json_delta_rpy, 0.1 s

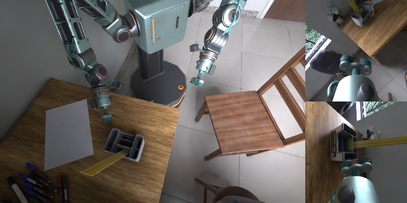R 482 -478 131, 87 -21 -44, 42 -16 90, 40. L 521 -99 155, 43 -66 -61, -77 9 -64, 40. Camera 760 -402 663, -44 19 -88, 47 88 -5

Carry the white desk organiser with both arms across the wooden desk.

{"right": {"position": {"x": -4.2, "y": -13.8, "z": -7.6}, "rotation": {"roll": 1.8, "pitch": 1.3, "yaw": 4.0}}, "left": {"position": {"x": -1.7, "y": -18.6, "z": -5.1}, "rotation": {"roll": -0.8, "pitch": -5.4, "yaw": -1.9}}}
